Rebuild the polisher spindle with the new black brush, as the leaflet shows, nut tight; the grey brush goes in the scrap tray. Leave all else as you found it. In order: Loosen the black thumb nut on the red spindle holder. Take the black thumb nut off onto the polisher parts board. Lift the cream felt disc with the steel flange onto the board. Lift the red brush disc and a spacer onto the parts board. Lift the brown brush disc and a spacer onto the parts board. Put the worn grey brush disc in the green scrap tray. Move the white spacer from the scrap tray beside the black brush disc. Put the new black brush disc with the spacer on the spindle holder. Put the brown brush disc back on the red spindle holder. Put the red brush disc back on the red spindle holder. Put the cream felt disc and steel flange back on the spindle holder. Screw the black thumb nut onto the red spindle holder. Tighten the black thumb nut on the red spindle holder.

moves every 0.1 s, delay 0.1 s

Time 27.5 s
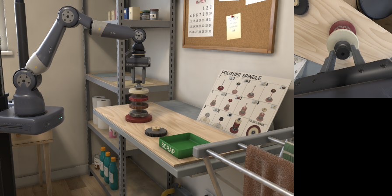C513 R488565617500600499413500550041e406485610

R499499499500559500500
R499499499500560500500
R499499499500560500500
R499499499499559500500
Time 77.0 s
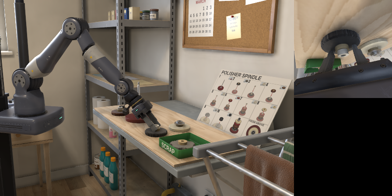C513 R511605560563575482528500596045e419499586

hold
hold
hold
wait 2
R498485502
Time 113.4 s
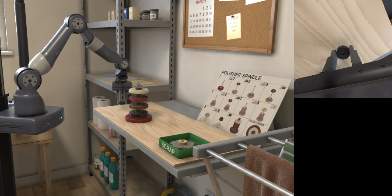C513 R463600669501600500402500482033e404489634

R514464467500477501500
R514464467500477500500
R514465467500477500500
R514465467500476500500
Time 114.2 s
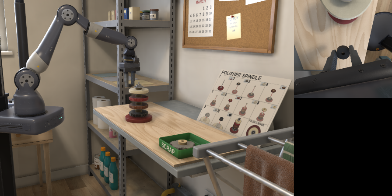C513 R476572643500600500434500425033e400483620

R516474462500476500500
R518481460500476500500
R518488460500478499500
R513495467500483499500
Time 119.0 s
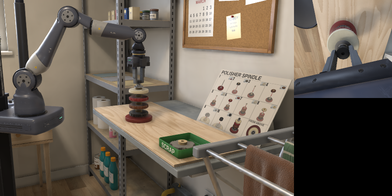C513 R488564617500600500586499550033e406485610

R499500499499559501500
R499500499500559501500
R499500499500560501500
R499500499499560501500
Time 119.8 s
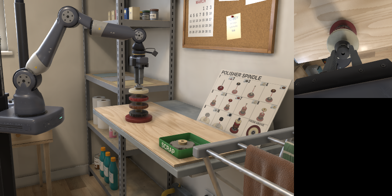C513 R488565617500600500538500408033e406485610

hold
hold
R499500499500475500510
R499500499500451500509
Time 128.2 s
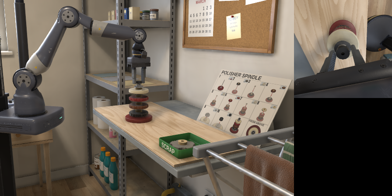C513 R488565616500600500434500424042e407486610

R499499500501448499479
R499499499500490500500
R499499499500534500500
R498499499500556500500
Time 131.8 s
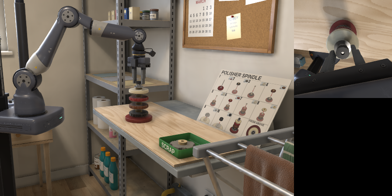C513 R488565616500600500591500458042e406485609

R499499500501441500500
R499499500501441500500
R499499499500441500500
R499499499500441500500
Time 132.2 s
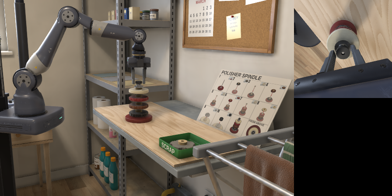C513 R488565616500600500590500544042e406485609

R499499500501440500500
R499499500501440500500
R499499499500440500500
R499499499500441500500
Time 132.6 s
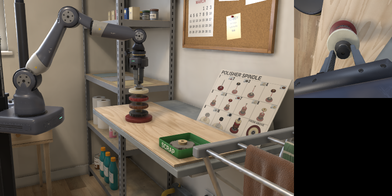C513 R488565616500600500523500597042e407486610

R498499500501441500500
R498499500501441500500
R499499499500440499500
R499500499500440499500
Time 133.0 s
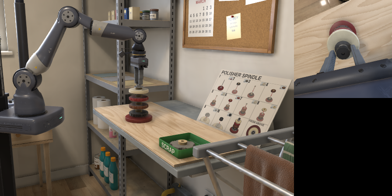C513 R488565617500600500439500579042e406485610

R499499499500441500500
R499499499500440500500
R499499500501440500500
R499499500501441500500
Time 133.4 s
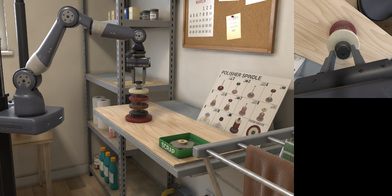C513 R488565617500600500400500502042e406485609

R499499499500441500500
R499500499500441500500
R499499500501440500500
R499499500501441500500
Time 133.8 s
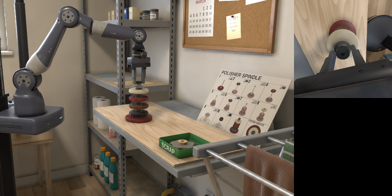C513 R488565617500600500435500424042e407486610

R498499499500449499479
R498500499500490499500
R499499499500534500500
R499499499500556500500
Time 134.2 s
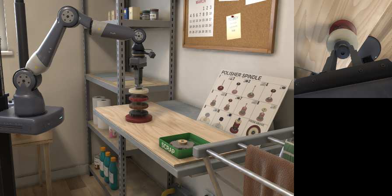C513 R488565617500600500450500414033e406485610

R499499499499560500500
R499499498499560500500
R499499498500560500500
R499499498500560500500
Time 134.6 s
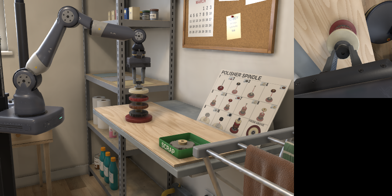C513 R488565617500600500401500485032e406485610

R499499498499559500500
R499499498499559501500
R498499498500559501500
R498499498500559500500
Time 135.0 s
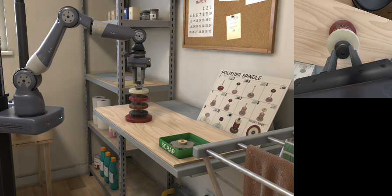C513 R488565617500600500426500567032e407485610

R498499498500560500500
R498499499500560500500
R498499499499559500500
R498499499499559501500
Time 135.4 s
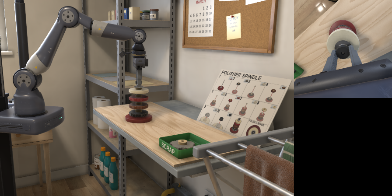C513 R488565617501600500505500600032e406485609

R498499499500559501500
R498499499499560500500
R498499499499559500500
R498499499500559501500
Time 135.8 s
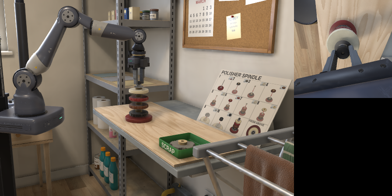C513 R488565617501600500574499568032e406485609

R498499499500559501500
R498499500499560501500
R498499500499560501500
R499499500500559500500
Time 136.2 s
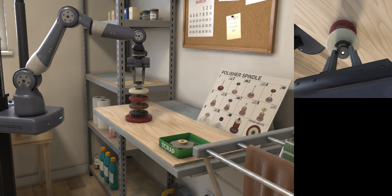C513 R488565616500600500597500475032e406485610

R499499500500559500500
R499499500500559500500
R499499499500556500500
R499499499500536500500
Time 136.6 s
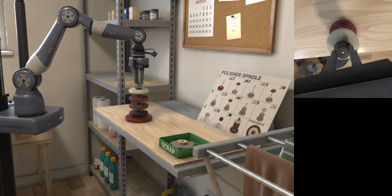C513 R488565617500600500545500411032e407485610

hold
R499499499500502500500
hold
R499499499500496500510
R499499499500476500500
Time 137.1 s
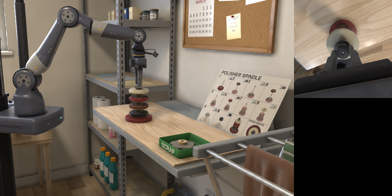C513 R488565617500600500534500406032e406485610

R499499499500454500500
R499499500500444500500
R499499500501442500500
R499500500501442500500
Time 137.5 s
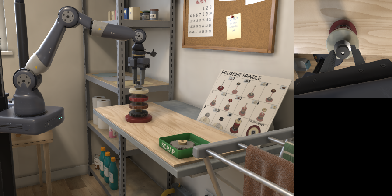C513 R488565617500600500579500439042e407485610

R499500499501442500500
R499499499500442500500
R499499499500442500500
R498499500501441500500
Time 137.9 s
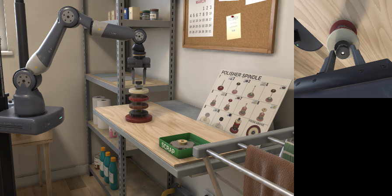C513 R488565616500600500595500530042e407486610

R498499500501441500500
R499499499501443499500
R499499499500443500500
R499499499500442500500
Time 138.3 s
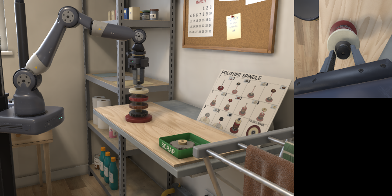C513 R488565617500600500538500592042e407485609

R499499500500442500500
R499499499501442500500
R499499500501442500500
R499500499500442500500
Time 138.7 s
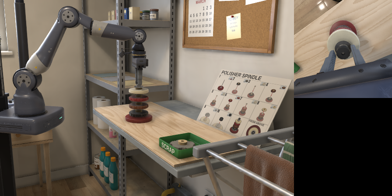C513 R488565616500600500454500589042e407486609

R499500500500441499500
R499499500501442500500
R499498499501443500500
R499499499500443500500
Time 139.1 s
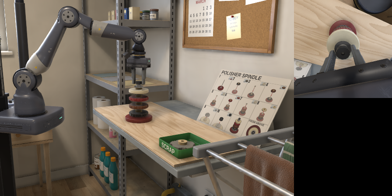C513 R488565617500600500402500522042e407486609

R498499499500442499500
R498499500501441500500
R499499499501442500500
R500500499500442500500
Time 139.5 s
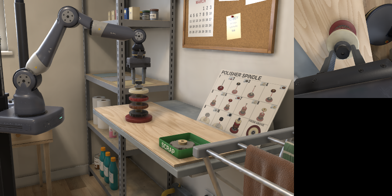C513 R488565617500600500414500449042e407485609

R499500499500450499479
R499499500500490500500
R498499500500533500500
R499499499500554500500
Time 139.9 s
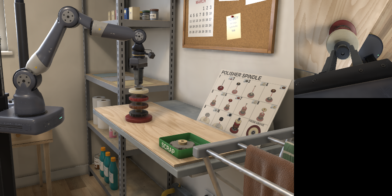C513 R488566617500600500448500414033e407486610

R499499499500558500500
R499499499499559500500
R499499499499558500500
R499499499499559500500
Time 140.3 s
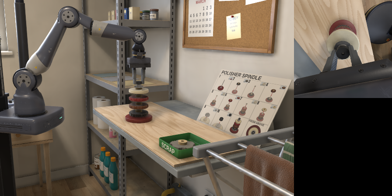C513 R488566617500600500404500472032e407486609

R499499499500558500500
R499499499500558500500
R499499499499558500500
R499499499499558500500
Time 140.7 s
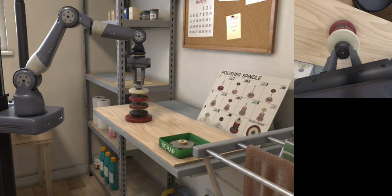C513 R488566617500600500417500556032e407485609

R499499499500558500500
R499499499500558500500
R499499499499558500500
R499499499499559500500
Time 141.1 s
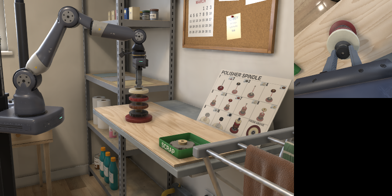C513 R488566617500600501499499600032e407486609

R499499499499559500500
R499499499499558500500
R499499499499558500500
R499499499499560501500
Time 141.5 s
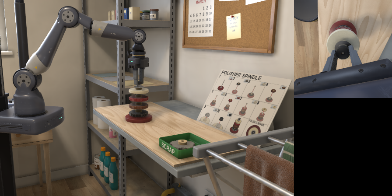C513 R488566617501600500575499566032e406485609

R499499499500557501500
R499499499500543500500
R499499499500530500500
R499499499500495500500
